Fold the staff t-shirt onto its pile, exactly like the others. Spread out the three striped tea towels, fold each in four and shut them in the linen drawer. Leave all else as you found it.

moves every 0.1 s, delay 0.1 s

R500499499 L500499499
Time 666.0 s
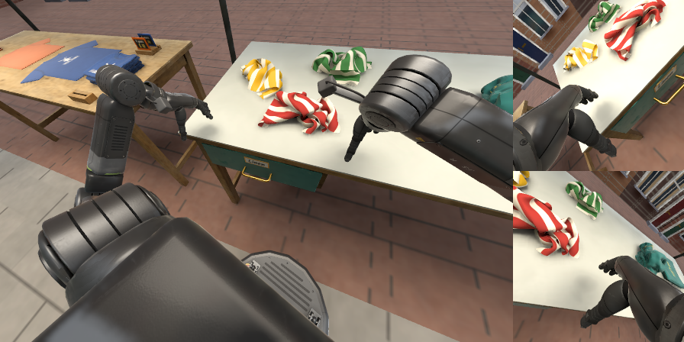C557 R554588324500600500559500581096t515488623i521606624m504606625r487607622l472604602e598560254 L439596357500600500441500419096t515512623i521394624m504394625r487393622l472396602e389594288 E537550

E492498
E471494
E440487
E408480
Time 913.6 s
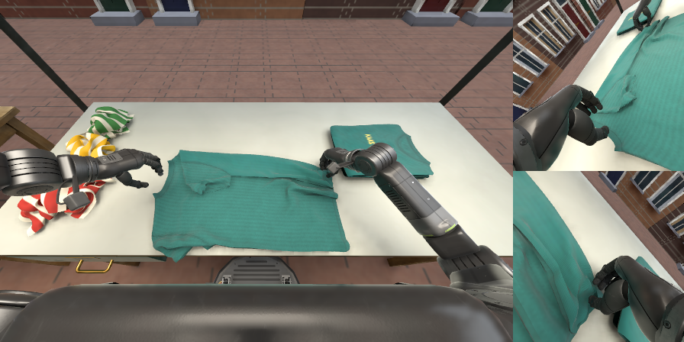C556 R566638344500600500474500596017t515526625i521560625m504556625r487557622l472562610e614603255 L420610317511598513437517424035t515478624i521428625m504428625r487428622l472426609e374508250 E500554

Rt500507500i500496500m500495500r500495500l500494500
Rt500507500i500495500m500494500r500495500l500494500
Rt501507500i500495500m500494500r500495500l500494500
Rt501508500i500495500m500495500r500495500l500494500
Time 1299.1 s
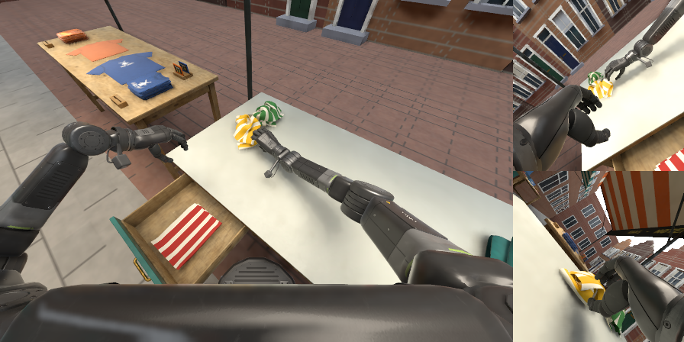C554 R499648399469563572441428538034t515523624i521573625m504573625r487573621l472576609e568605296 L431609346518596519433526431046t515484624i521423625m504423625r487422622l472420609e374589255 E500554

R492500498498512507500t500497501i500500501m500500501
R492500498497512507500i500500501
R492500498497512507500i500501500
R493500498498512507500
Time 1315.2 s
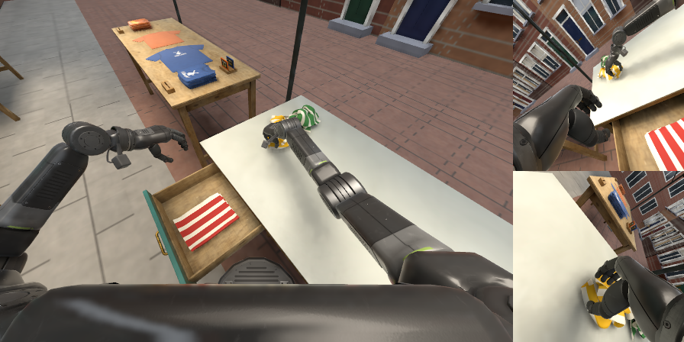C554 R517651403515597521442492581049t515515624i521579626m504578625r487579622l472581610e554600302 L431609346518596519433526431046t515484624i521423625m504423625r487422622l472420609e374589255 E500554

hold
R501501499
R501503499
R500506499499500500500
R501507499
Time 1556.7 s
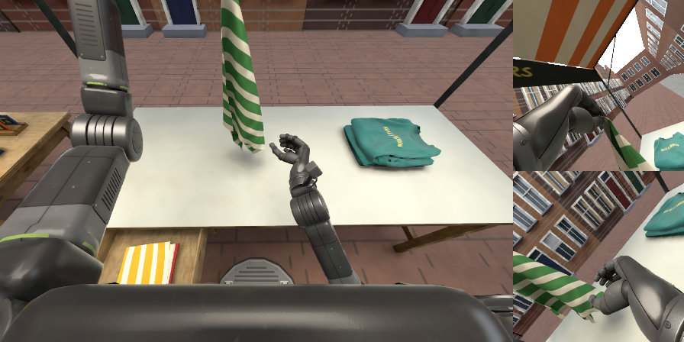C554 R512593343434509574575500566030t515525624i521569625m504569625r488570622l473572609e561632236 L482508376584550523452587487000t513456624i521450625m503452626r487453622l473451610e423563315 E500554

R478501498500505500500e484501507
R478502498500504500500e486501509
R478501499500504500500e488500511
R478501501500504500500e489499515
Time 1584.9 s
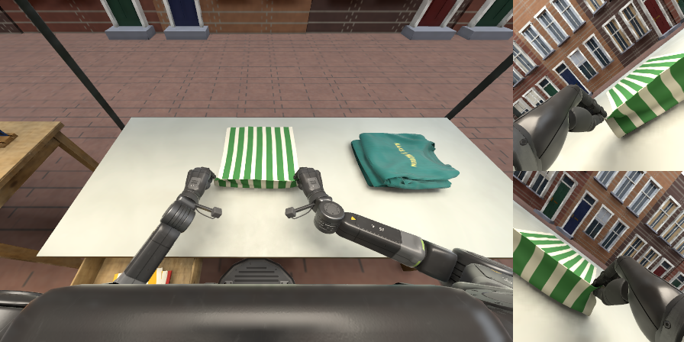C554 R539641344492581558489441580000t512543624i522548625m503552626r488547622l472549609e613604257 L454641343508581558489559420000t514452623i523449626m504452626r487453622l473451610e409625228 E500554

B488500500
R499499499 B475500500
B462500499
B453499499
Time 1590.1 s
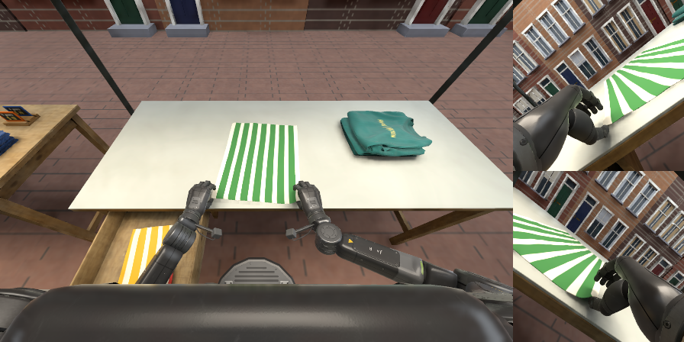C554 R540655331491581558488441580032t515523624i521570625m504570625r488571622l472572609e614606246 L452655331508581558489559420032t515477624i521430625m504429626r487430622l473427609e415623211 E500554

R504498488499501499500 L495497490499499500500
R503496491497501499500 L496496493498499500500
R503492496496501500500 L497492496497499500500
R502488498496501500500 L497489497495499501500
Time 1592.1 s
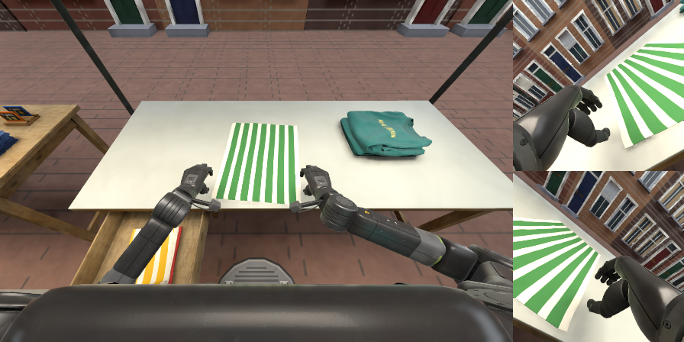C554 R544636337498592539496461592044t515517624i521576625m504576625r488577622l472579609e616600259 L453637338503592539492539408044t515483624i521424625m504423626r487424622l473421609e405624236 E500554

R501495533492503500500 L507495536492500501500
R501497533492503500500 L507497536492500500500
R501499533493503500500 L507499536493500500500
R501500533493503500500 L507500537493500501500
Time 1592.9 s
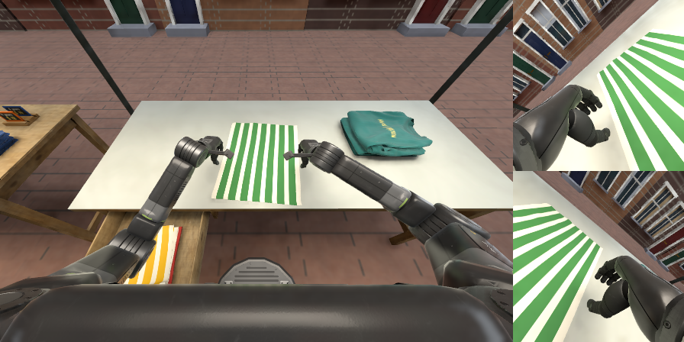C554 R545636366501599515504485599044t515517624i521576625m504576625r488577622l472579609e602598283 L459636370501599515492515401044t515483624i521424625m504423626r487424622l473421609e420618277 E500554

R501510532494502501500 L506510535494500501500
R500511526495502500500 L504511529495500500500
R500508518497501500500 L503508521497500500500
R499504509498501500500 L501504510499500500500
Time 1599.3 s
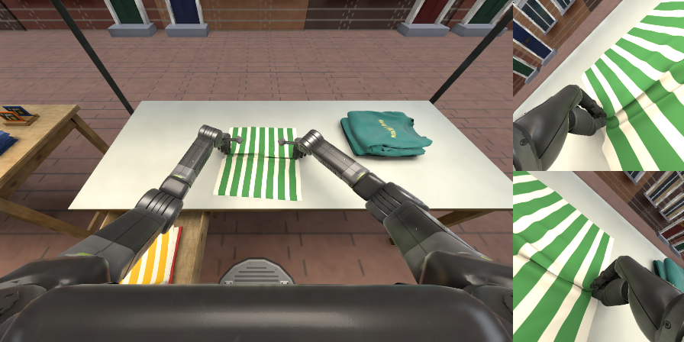C554 R546658386500600500510500599000t513539625i523549625m502550626r487547622l473549610e585600295 L463657393500600501490501400000t515462625i522450626m505451625r487453621l473451609e434608295 E500554

R501493499501499500500 L499494497500500500500
R500487500502499500500 L499489498501500500500
R499483499e506494502 L499483498502499500500
R499480499502500499500e506492503 L499481497502499500500
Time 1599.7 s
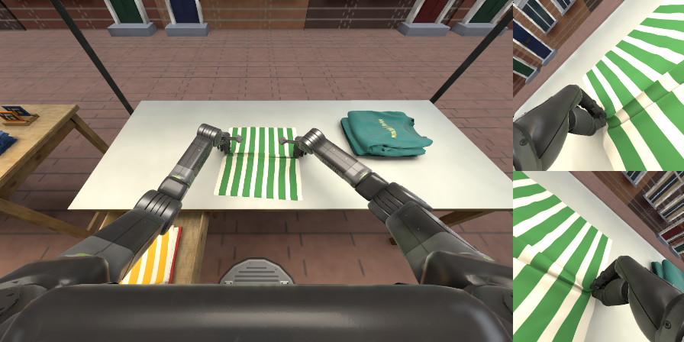C554 R546655386500600501509499600000t513539625i523549625m501551626r487547622l473549610e586600294 L462655392500600501490501400000t515462625i522450626m506451625r487453621l473451609e433608293 E500554

R500481500 L499482497
R499482500502499500500 L499482498501500500500
R499483500502499500500 L499483499502499499500
R499485500 L499485499
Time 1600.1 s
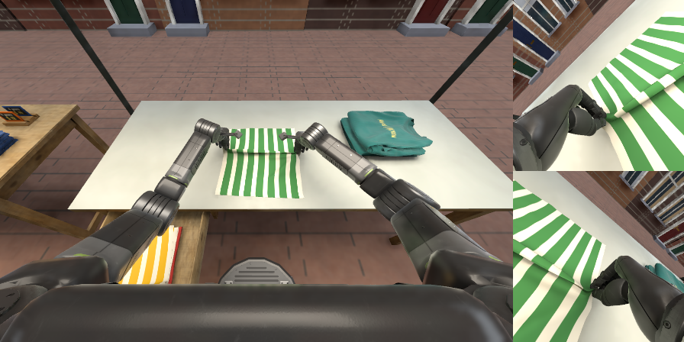C554 R545647386500600504508496600000t513539625i523549625m501551626r487547622l473549610e589597295 L462647392500600504492504400000t515462625i522450626m506451625r487453621l473451609e431608293 E500554

R500489500501500500500 L499489499501500500500
R500493500 L499493499
R500497499
hold
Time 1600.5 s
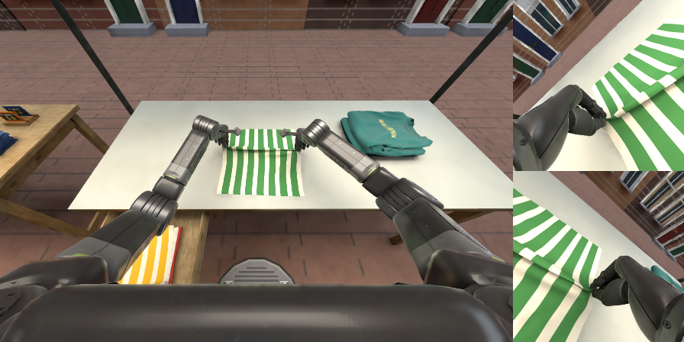C554 R546644387500600505508495600000t513539625i523549625m501551626r487547622l473549610e589596295 L462644392500600505492505400000t515462625i522450626m506451625r487453621l473451609e430608293 E500554

hold
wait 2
R499493501502499500500 L499493500502499500500e496498502
R498486504503499500500 L498486502503499500500e491495503
R498478506504499499500 L497478503505499499500e491495503
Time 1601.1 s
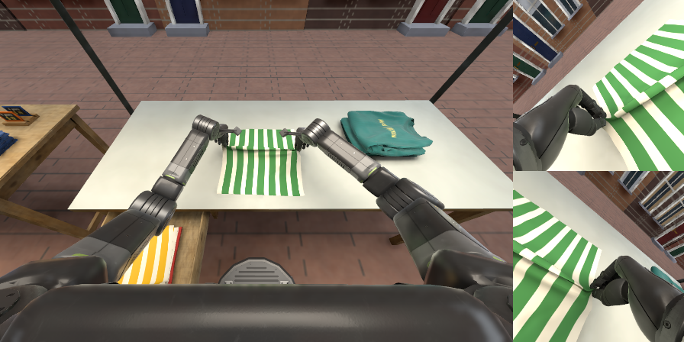C554 R545643387500600506508494600000t513539625i523549625m501551626r487547622l473549610e590596295 L462642392500600506492506400000t515462625i522450626m505451625r487453621l473451609e430608293 E500554

R497474507505499499500 L497475504505499499500e494496502
R497473508506499500500 L496473505506499499500
R497474508506499500500 L497473506506499500500
R497474509506499500500 L496474506506499500500
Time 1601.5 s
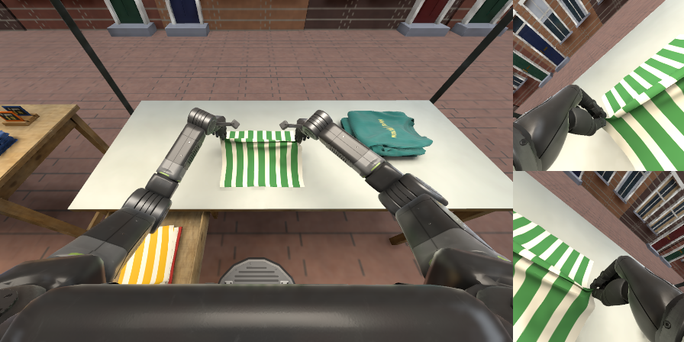C554 R544631391501599515506485599000t513539625i523549625m501551626r487547622l473549610e590593297 L460631395501599515494515401000t515462625i522450626m505451625r487453621l473451609e426606294 E500554

R497473509506498499500 L496474506506499500500
R497473509506498499500 L496474506506498500500
R497474509506499500500 L496473506506498500500
R496474510507499500500 L496474507506499499500
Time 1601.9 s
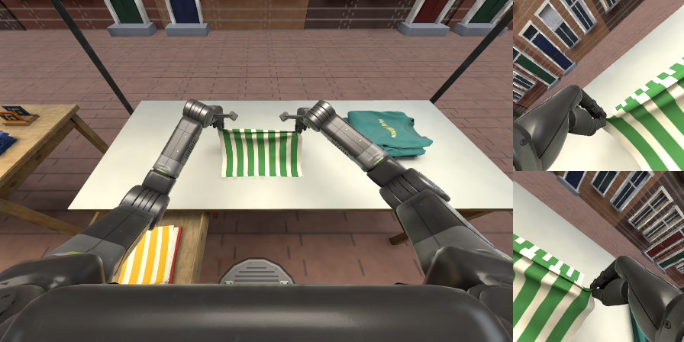C554 R543622395501598522504478597000t513539625i523549625m501551626r487547622l473549610e590591298 L459622398501597522496522403000t515462625i522450626m505451625r487453621l473451609e426605295 E500554

R496474510507499500500 L495475507506499500500
R496475510506499500500e498490507 L495475508506499500500
R496474511506499500500 L495474508507499500500
R496475511507499500500 L496475508507499500500
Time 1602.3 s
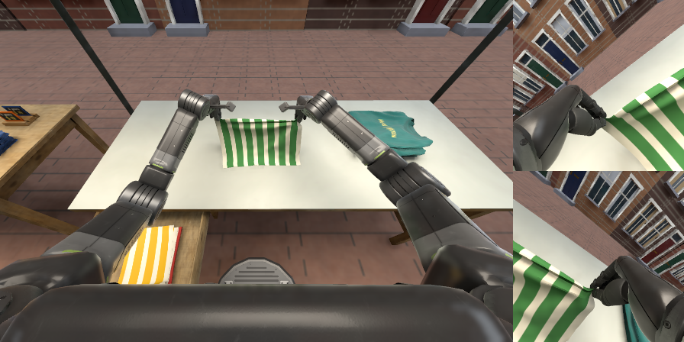C554 R541610401501595532502468595000t513539625i523549625m501551626r487547622l473549610e589586301 L457610402501595532498532405000t515462625i522450626m505451625r487453621l473451609e425602297 E500554

R496475510507498500500 L496476508506499500500
R496475510506499500500 L496475509506499500500
R497475511506499499500 L496475509506499500500
R496475511506499499500 L496475509506499499500m499508496
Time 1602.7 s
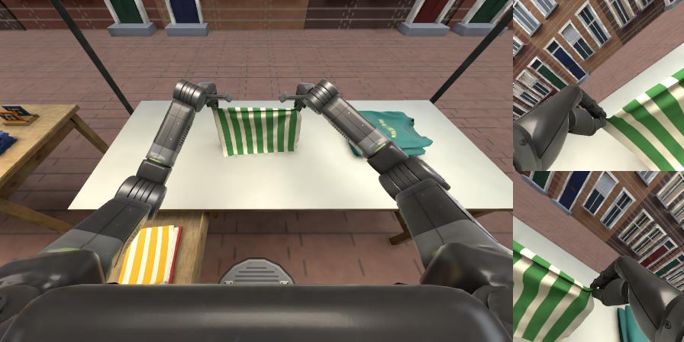C554 R540600406500592540501460592000t513539625i523549625m501551626r487547622l473549610e587584303 L456600407500592540499540408000t515462625i522450626m505451625r487453621l473451609e425599300 E500554

R496476510506499500500 L496475509506499499500
R496479508505499500500 L496480507505499500500
R498485506504499500500 L497485504504499501500t505466484
R499491503 L498491502
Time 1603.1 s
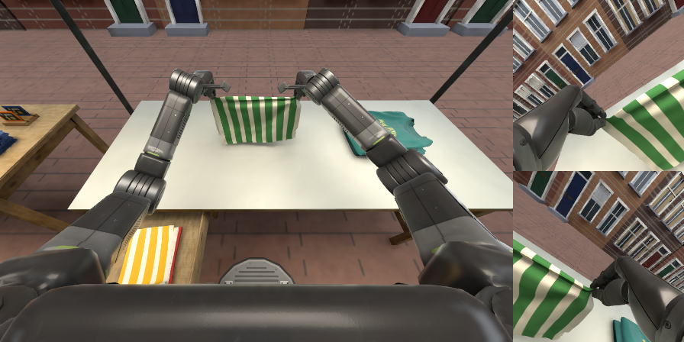C554 R538592411500589546499454589000t513539625i523549625m501551626r487547622l473549610e586581305 L454592410500589546500546411000t514462625i522450626m503452625r487453621l473451609e425596302 E500554

L500496500501500500500
L500499499
hold
hold
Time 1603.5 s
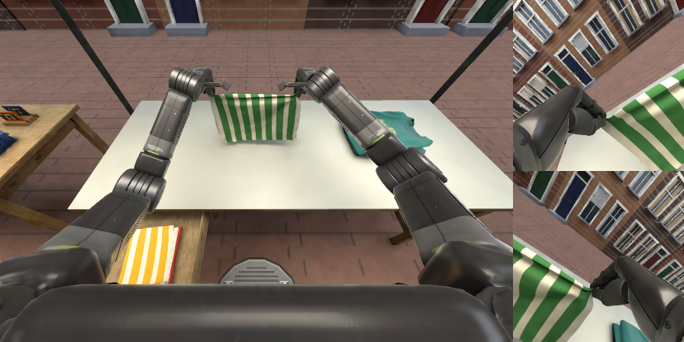C554 R538591411500588547499453588000t513539625i523548625m501551626r487547622l473549610e585581306 L454592411500588547500547412000t514461625i522450626m503451625r487453621l473451609e425596302 E500554

hold
hold
R500499498 L500499498
hold
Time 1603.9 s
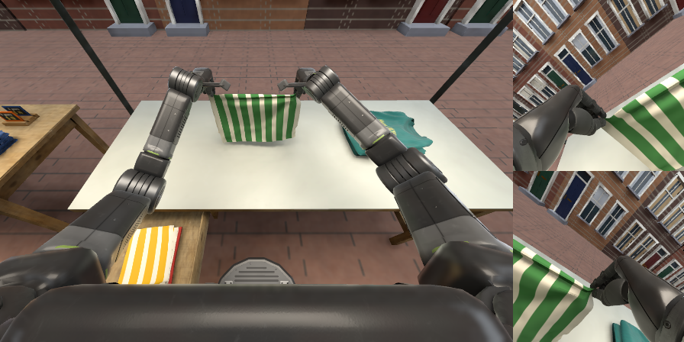C554 R538592411500588547499453588000t513539625i523548625m501551626r487547622l473549610e585581306 L454592411500588547500547412000t514461625i522450626m503451625r487453621l473451609e425596302 E500554

L499498498
hold
hold
hold
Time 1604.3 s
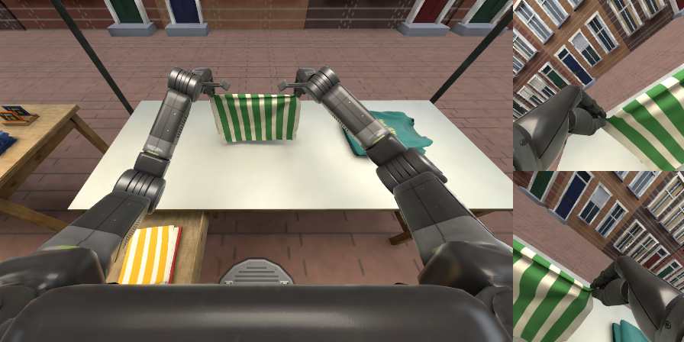C554 R538592411500588547499453588000t513539625i523548625m501551626r487547622l473549610e586581305 L454591410500588547500547412000t514461625i522450626m503451625r487453621l473451609e425596302 E500554

hold
hold
hold
hold
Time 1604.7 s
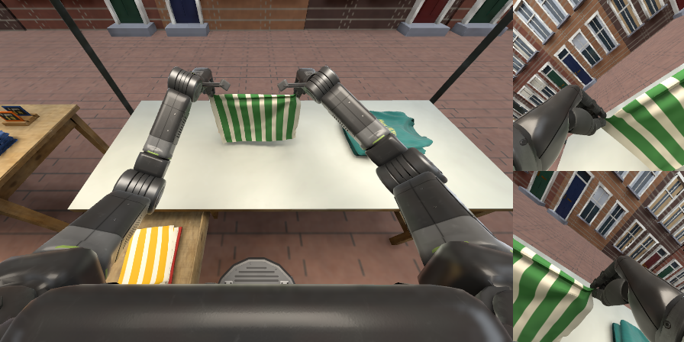C554 R538592411500588547499453588000t513539625i523548625m501551626r487547622l473549610e586581305 L454591410500588547500547412000t514461625i522450626m503451625r487453621l473451609e425596302 E500554

R500505498 L500505498
R500512497 L500512497501500500500
R500518496501500500500 L500519496
R500521494502500500500e503510494 L500521495502500500500
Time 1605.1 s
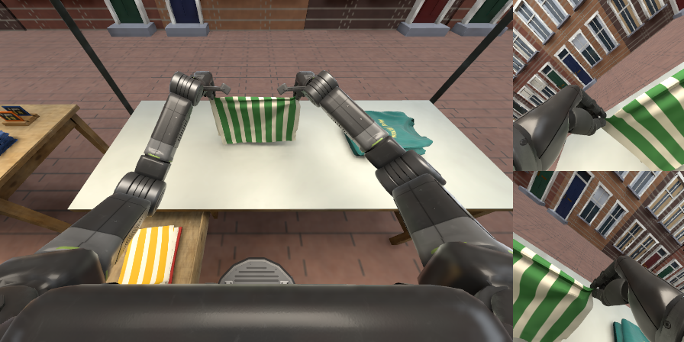C554 R538596410500588547499453588000t513539625i523548625m501551626r487547622l473549610e586584304 L454596410500588547500547412000t514461625i522450626m503451625r487453621l473451609e425598300 E500554

R500521492502500500500 L500521492
R500520489 L500520489502500500500
R500518486502500500500 L499518486e493514486
R500517482 L500518482501500500500e492514484
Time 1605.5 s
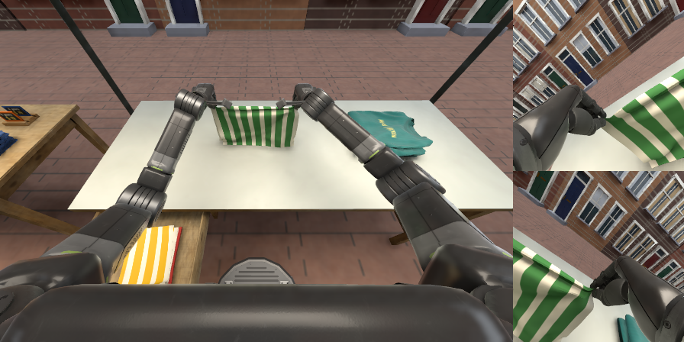C554 R538604407500587549499451587000t513539625i523548625m501551626r487547622l473549610e587587301 L454604407500587549500549413000t514461625i522450626m503451625r487453621l473451609e424603296 E500554

R500517480501500500500 L500516480502500500500
R500516479501500500500 L500516479
R500517480501500500500 L499516480501500500500
R500516481502500500500 L499516481501500500500
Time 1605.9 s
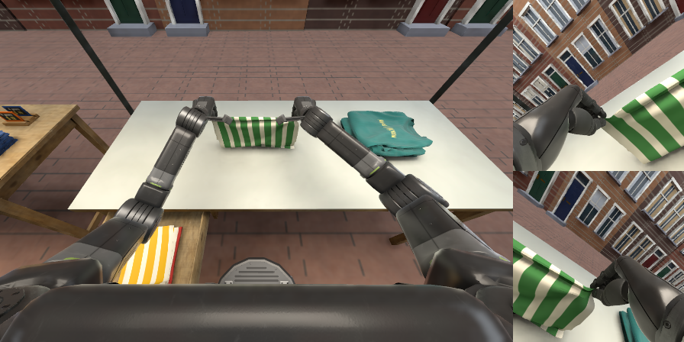C554 R538612400500586551499449586000t513539625i523548625m501551626r487547622l473549610e591594296 L454612399500586551500551414000t514461625i522450626m503451625r487453621l473451609e421610288 E500554

R500515481 L500516481501500500500
R500515481 L500516481501500500500
R500515480501500500500 L500515480
R500515480e507508487 L500515480501500500500
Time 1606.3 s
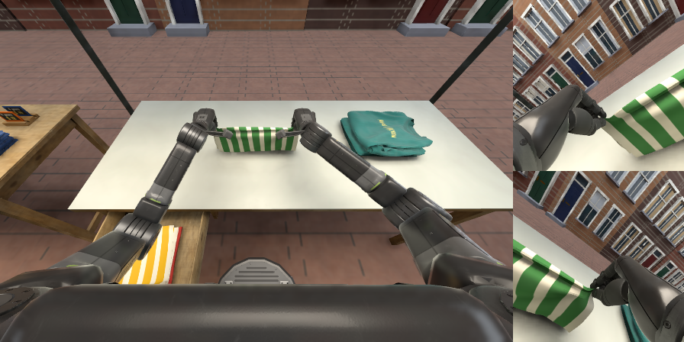C554 R538619391500585553499447585000t513539625i523548625m501551626r487547622l473549610e594600288 L454620391500585552501552415000t514461625i522450626m503451625r487453621l473451609e419617278 E500554

R500515480 L500514480
R500514480501500500500 L500514480501500500500
R500515479 L499515480
R500514479 L500515480501500500500
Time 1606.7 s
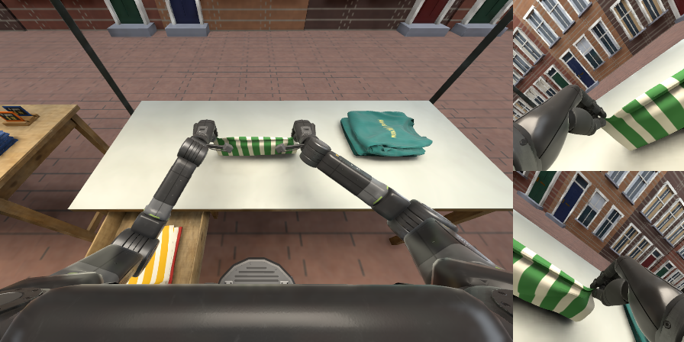C554 R538625384500584554499446584000t513539625i523548625m501551626r487547622l473549610e596603284 L454625384500585553501553415000t514461625i522450626m503451625r487453621l473451609e419620272 E500554

R500514479501500500500 L500514479
R500514480 L499514479501500500500
R500514480501500500500 L499514479
R500514479e506506485 L500514480501500500500
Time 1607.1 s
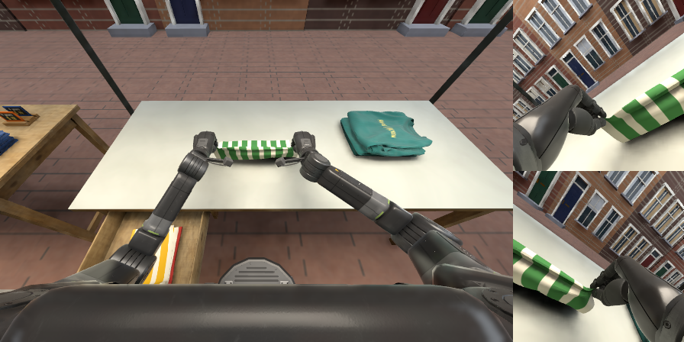C554 R538632376500584554499446584000t513539625i523548625m501551626r487547622l473549610e598607277 L454631375500584554500554416000t514461625i522450626m503451625r487453621l473451609e418624263 E500554

R500514479501500500500e506505485 L500514480501500500500
R500514479 L500514479501500500500
R500514479501500500500 L500513479501500500500e498504477
R500514480 L500514479501500500500e498504477
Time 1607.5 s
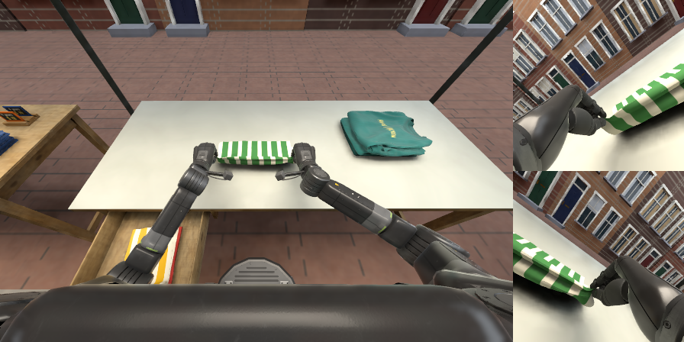C554 R538638368500583556499444583000t513539625i523548625m501551626r487547622l473549610e600610271 L454638367500583556501556417000t514461625i522450626m503451625r487453621l473451609e418627253 E500554

R500514479501500500500 L499514479501500500500
R500513479501500500500 L499514479501500500500
R500512479501500500500 L500512480501500500500
R500512479 L500512479
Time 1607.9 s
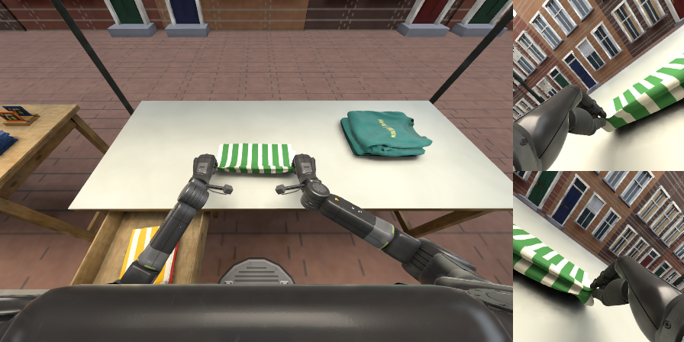C554 R539643359500582557500443582000t513539625i523548625m501551626r487547622l473549610e602612264 L454643359500582557501557418000t514461625i522450626m503451625r487453621l473451609e418628243 E500554

R500513479 L500513479501500500500
R500513479501500500500e504502485 L500513479
R500512479 L500512479
R500511478 L500511478
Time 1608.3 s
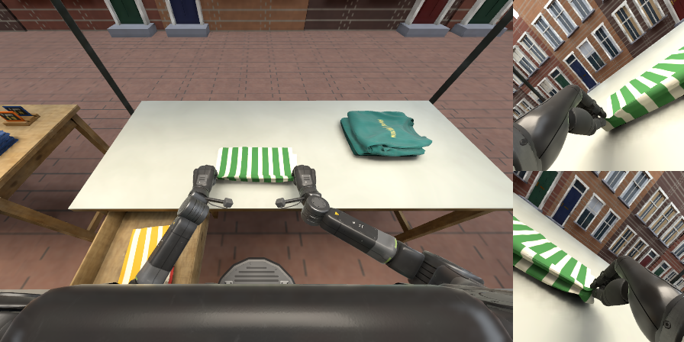C554 R539649349500581558500442581000t513539625i523548625m501551626r487547622l473549610e603614255 L454649349500582558500558418000t514461625i522450626m503451625r487453621l473451609e420629230 E500554

R499511478 L500511478501500500500
R500511479 L500511479
R500509483501500500500 L499509483
R500506488 L499506488
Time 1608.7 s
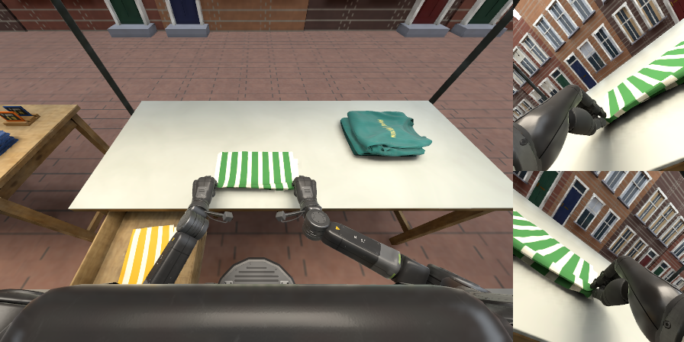C554 R539653341499581558500442581000t513539625i523548625m501551626r487547622l473549610e604615250 L454653341500581559501559419000t514461625i522450626m503451625r487453621l473451609e423629222 E500554

R499503494 L500503494
L500502499e499499499
Le497500501
hold
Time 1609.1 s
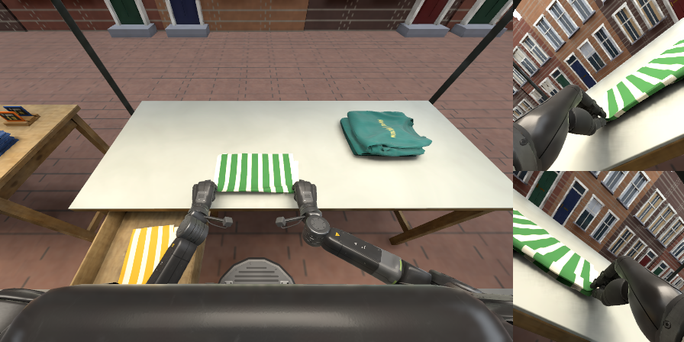C554 R539655339499581559500441581000t513539625i523548625m501551626r487547622l473549610e604615247 L454654339500581559500559419000t514461625i522450626m503451625r487453621l473451609e423628218 E500554

hold
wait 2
R500501503 L500501503
hold
hold
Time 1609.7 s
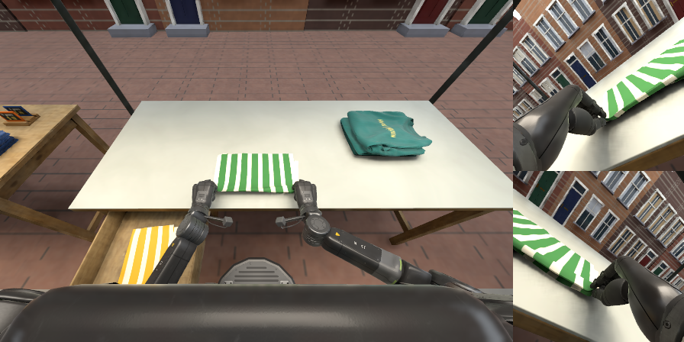C554 R539655339500581559500441581000t513539625i523548625m501551626r487547622l473549610e604615248 L454655339500581559500559419000t514461625i522450626m503451625r487453621l473451609e423628219 E500554

hold
Ri496483492 Lm502508496
Rt505528487i497488494m503494496r500503500l499503500 Lt504473487i497515493m502504497r500497501l499497500
Rt504508496i499503500m502505499r500510500l497512501 Lt502492496i499497500m501492500r500492500l497489501
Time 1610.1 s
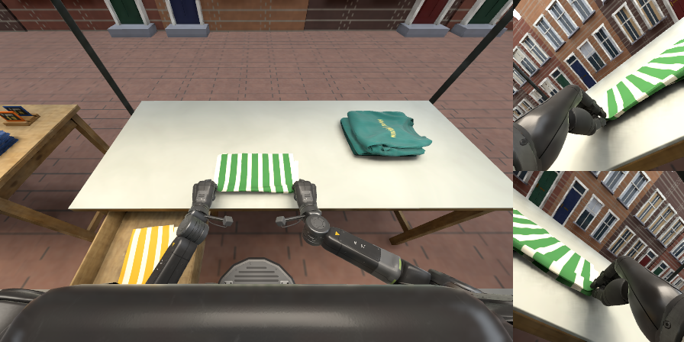C554 R539655339500581559500441581000t512539625i522549625m501551626r487547622l473549610e604615248 L454655339500581559500559419000t515461625i522450626m504451625r487453621l473451609e423628219 E500554

Rt502488500i499517501m501513500r499519500l499520500 Lt500511499i497484500m499480502r499481502l499479501
Rt501482500i497520500m501516500r500519500l500517500 Lt500518500i495480500m499485500r499479501l500483500
Rt501480501i498516500m501515500l501509499 Lt500520501i498484499m500487499r501487500l501491499
Rt500491500i499509499m501508500r501506500l501506499 Lt500509501m500494499r501494499l501494499
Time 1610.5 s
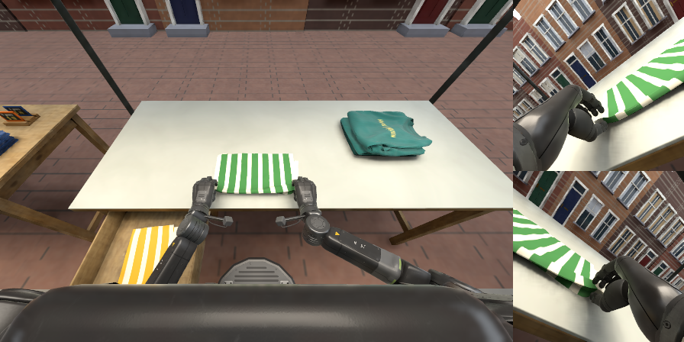C554 R539655339500581559500441581028t515525624i521568626m504568625r487568622l471569610e604615248 L454655339500581559500559419028t515475624i521432625m504433625r487431622l472431610e423628219 E500554

Ri500503500 Li500498500m500497500r501498499
R500500501l501503500
hold
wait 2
R501499494 L498499495
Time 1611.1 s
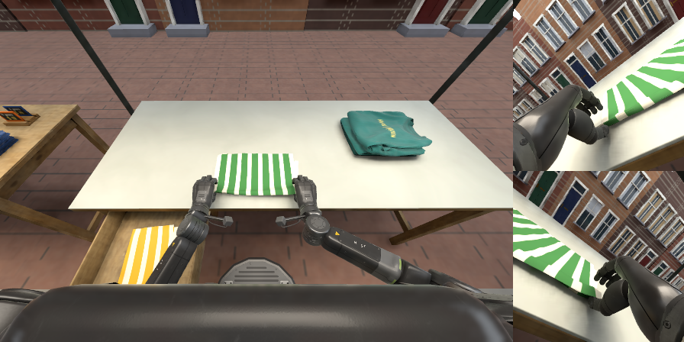C554 R539655339499581559500441581033t515523624i521571626m504571625r488570622l472573609e604615248 L454655339500581559500559419032t515477625i521430625m504430625r488429622l472427609e423628219 E500554

R503499488t500501500 L496499488
R504498485499500500500e509494493 L495498484
R504495485498500500500e510492495 L496495485498500500500
R503487489496500500500 L496487489496500500500
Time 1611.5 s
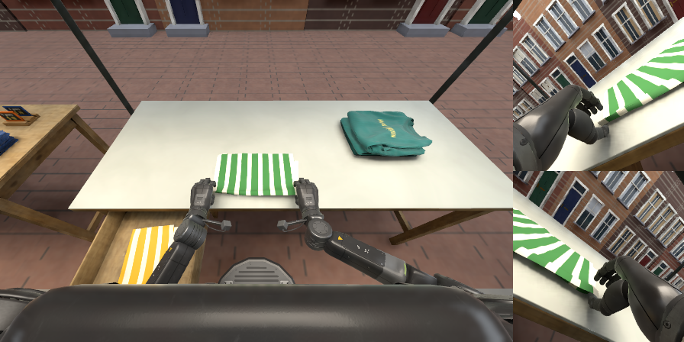C554 R540654335500581558500442581032t515523624i521571626m504571625r488570622l472573609e606614245 L453654335500581559500559419032t515477625i521430625m504430625r488429622l472427609e423627214 E500554

R502480493494500500500 L497480494494500500500
R502476498492500500500 L497477497492500500500
R503475501491500499500t500499500 L497476501491500500500
R503477505490500499500 L497477505490500500500
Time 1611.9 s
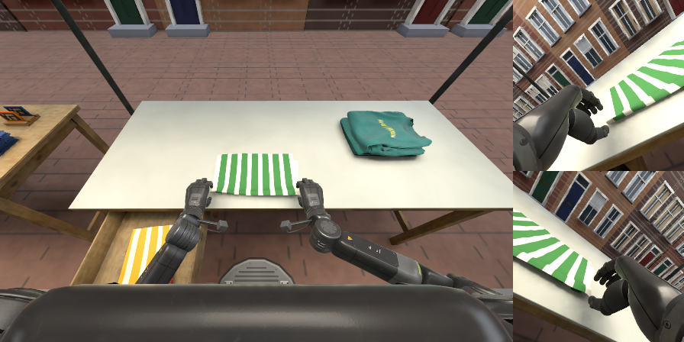C554 R541646331499586551500449586032t515524624i521571626m504571625r488570622l472573609e611609247 L452646331500586551501551414032t515477625i521430625m504430625r488429622l472427609e412624218 E500554

R504478509490500500500 L498478509490500500500
R504480514490500500500 L497480513490500500500
R505481517490500500500e504488525 L497481516490500500500
R504484516492500500500 L497484516491500500500
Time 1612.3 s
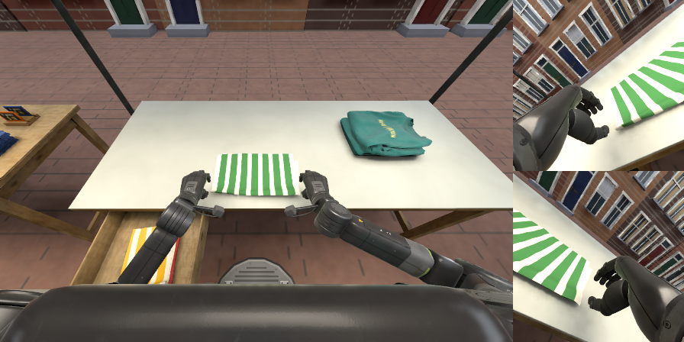C554 R543638335500593538500462593033t515523624i521571626m504571625r488570622l472573609e613605256 L451638334500592538501538408032t515477625i521430625m504430625r488429622l472427609e408625233 E500554

R503489513494500500500 L498489513494500500500
R501494507 L499494508497500500500
Le497499508
hold
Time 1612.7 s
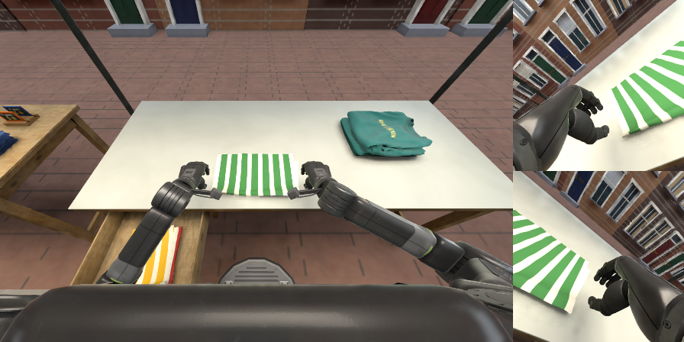C554 R544634338500595531499469595033t515523624i521571626m504571625r488570622l472573609e613604260 L450634338500595531501531405032t515477625i521430625m504430625r488429622l472427609e408625239 E500554

L500499500500500500500
L500499500
hold
hold
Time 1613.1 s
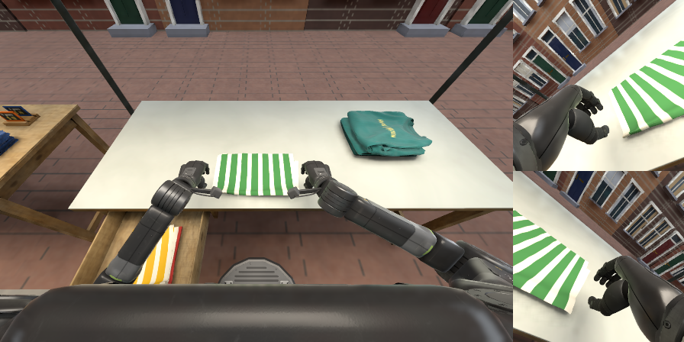C554 R544634338500595531500469595033t515523624i521571626m504571625r488570622l472573609e613604260 L450634338500595531501531405032t515477625i521430625m504430625r488429622l472427609e407624240 E500554

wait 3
R499500508498500500500t500499500i500501500m500501500r500502500l500502500 L500500509498500500500t500501500i500498500m500498500r500498500l500499500
R498500517497500500500 L500500518497499500500
R498500526496500500500 L501501527496499500500
R497502531495500500500 L501502531495499500500
